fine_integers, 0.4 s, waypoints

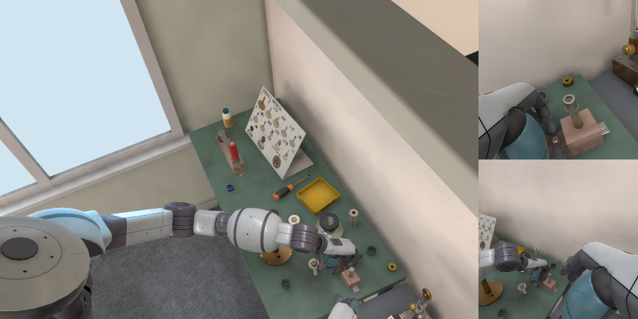R 595 -194 317, -12 46 -88, 97 26 0, 119, tips 21 -14 152, 30 130 154, 6 130 155. L 807 8 9, 0 -21 -98, -100 0 0, 10, tips 24 -36 133, 26 -80 135, 8 -54 93. Camera 399 -511 1438, 15 62 -77, 90 -40 -15
59518,-19390,31671,-16589,-21580,-4176,11900,2132,-1357,15192,2994,12959,15360,576,13026,15451,80664,815,894,21142,-21069,2242,1036,2421,-3624,13309,2617,-7970,13505,844,-5431,9273

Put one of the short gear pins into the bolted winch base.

59504,-19393,31653,-16587,-21577,-4176,11900,2124,-1353,15192,2996,12954,15362,572,13023,15453,80638,835,904,21147,-21074,2256,259,2422,-4191,13307,2617,-7470,13505,790,-5430,9259
